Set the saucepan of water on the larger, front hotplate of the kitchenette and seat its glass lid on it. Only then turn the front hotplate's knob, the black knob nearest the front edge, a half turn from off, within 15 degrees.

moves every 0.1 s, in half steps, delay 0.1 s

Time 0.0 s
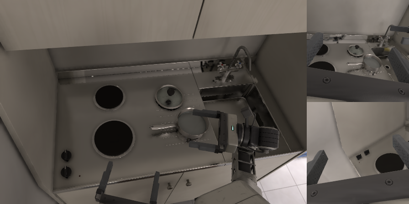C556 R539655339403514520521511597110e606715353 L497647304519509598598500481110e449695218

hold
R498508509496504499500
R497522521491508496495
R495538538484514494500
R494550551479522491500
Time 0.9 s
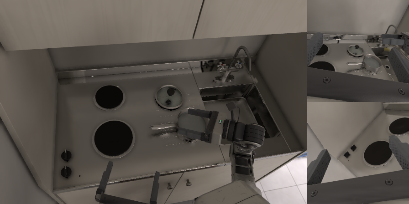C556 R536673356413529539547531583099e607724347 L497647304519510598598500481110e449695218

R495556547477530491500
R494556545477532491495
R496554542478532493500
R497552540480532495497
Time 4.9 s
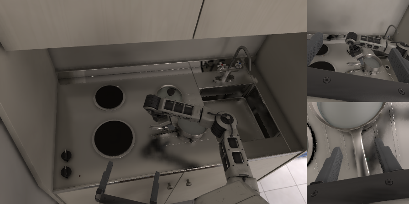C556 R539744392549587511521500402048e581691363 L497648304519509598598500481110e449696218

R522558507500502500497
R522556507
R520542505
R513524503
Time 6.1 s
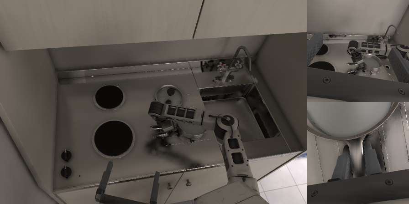C556 R545756393549587510520500402020e584694362 L497647304519509598598500481110e449695218

R502492500503500487500
R504486501503500479500
R504480501505500476500
R502464500504500483500
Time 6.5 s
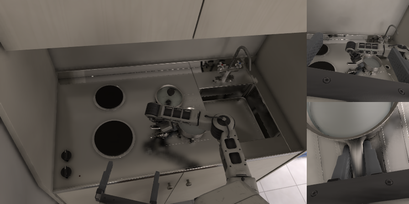C556 R546754393560579512520500402020e578695362 L497648304519510598598500481110e449695218

R500450500502500491500e492478502
R502448500e493470504
R500458498501500494500e496474499
R500474498e496486499
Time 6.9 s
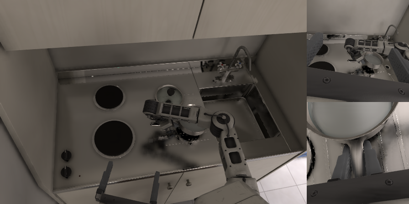C556 R546746393562577513520500402020e578691363 L497648304519510598598500481110e449696218

Re496494499
hold
R500494500502500493500
hold
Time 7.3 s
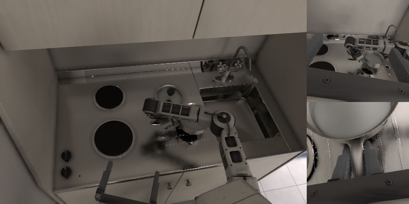C556 R546744393563577513520500402020e578689363 L497648304519510598598500481110e449695218

hold
R492496494501494496500
R485496487501488496500e496490499
R474494479501480496500e489482498
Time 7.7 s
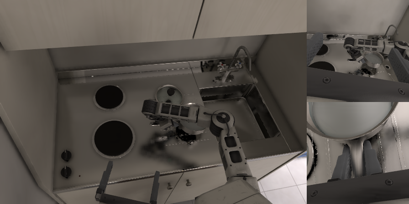C556 R544744392563576516525500403020e577688363 L497648304519510598598500481110e449695218

R469492475501476496500e486476501
R461494468501470496500e481472498 Le500500500
R459498465501466496500e481476496
R454496464501464496500e476478495
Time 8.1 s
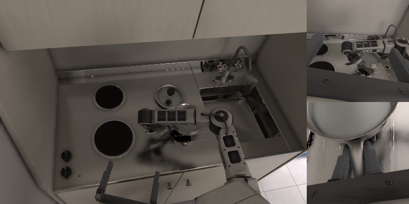C556 R536744386557576530546500411020e574683362 L497647304519510598598500481110e449695218

R454496464501464496500e476484495
R454494464501464496500
R457494465501464496500
R459496469503462495500
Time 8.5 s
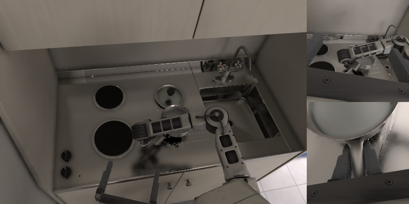C556 R527744379549576542566499425020e570682362 L497647304519510598598500481110e449695218

R460496471503462497500
R460494471503464497500
R460494473503464497500
R463496474504464499500
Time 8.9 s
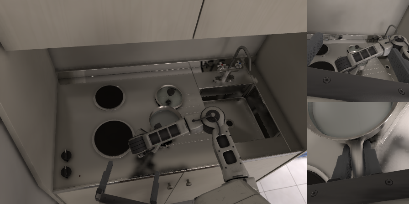C556 R517744372533576556587499450020e565681361 L497648304519510598598500481110e449695218

R465496475502464500500
R465494475503464497500
R464494478503464497500
R466496479504464499500
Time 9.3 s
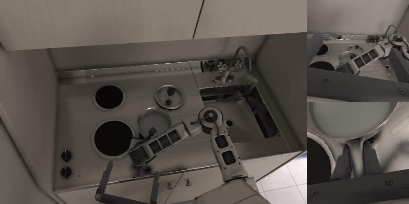C556 R511744367518576562596498473020e564680360 L497648304519510598598500481110e449695218

R467496481504464499500e498490500
R465494484504464499500e500486500
R464494486504464499500
R466496488504464499500
